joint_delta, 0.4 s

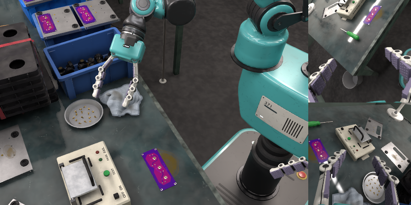R joints 36 21 152 50 65 101, 529 -326 961, 75 31 -59, 45 -88 12, 70. L joints 17 17 159 46 73 87, 457 123 934, 48 -57 -66, -86 -45 -24, 116. Torso joints 124. Camera 861 157 1568, -48 -47 -74, -71 71 1

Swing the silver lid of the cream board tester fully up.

R457577436522562332490
